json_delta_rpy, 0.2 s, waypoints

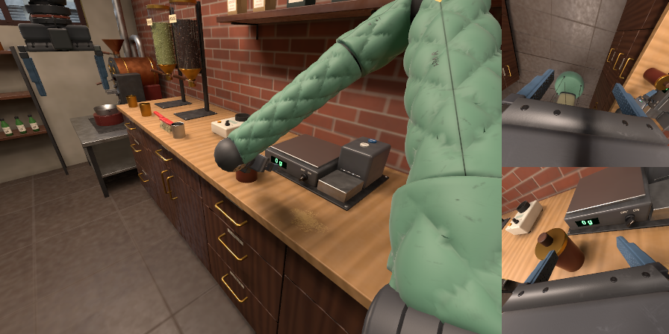R 647 -535 1033, 36 -81 -47, -93 -31 -18, 110. L 810 -109 1293, 0 0 -100, 0 -100 0, 110. Camera 133 -63 1388, 67 -56 -48, -64 -77 0

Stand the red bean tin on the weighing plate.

{"right": {"position": {"x": 33.6, "y": 34.3, "z": 27.9}, "rotation": {"roll": -1.4, "pitch": 6.1, "yaw": 7.2}}, "left": {"position": {"x": 0.2, "y": 0.7, "z": 0.0}, "rotation": {"roll": -0.1, "pitch": -0.1, "yaw": 0.0}}}
